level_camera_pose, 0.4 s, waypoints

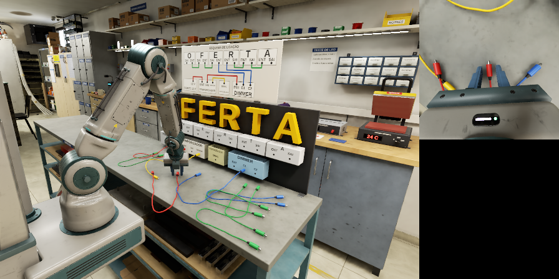R -147 487 1027, -3 90 44, 100 0 7, 30. Base. Camera 1363, 1 29 96, 100 -2 0
R463622507497590544600500507030 B500500500

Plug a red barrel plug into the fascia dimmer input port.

R463622507497590544600500507020
